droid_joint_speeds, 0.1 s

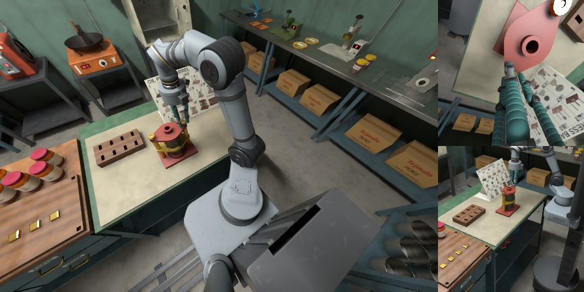R joints 43 -61 17 93 -23 82 -170, 506 4 225, 0 1 -100, 27 96 1, 34. Torso joints 726. Base. Camera -1 129 748, 46 -31 -83, -56 -83 0

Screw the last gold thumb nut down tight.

[0.00, 0.00, 0.00, 0.00, 0.00, 0.00, 0.00, 0.84, 0.000, 0.000, -0.003, 0.00]
